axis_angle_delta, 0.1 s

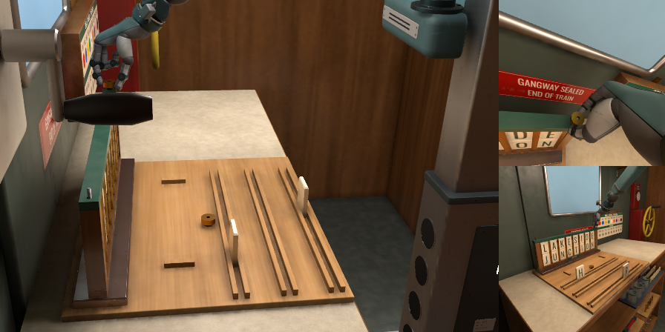R 135 762 206, -25 16 -95, 48 87 2, 15, tips 15 25 124, 15 67 125, 7 44 63. Base. Camera -1088 667 597, 89 -15 -43, -15 -99 3

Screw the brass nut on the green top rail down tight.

position: -0.1 0.0 0.1; rotation: -0.21 -0.59 0.78 28.8; gripper: 2.2; thumb: 0.0 -0.5 0.0; index: 0.0 0.4 0.0; middle: 0.0 -0.1 0.5
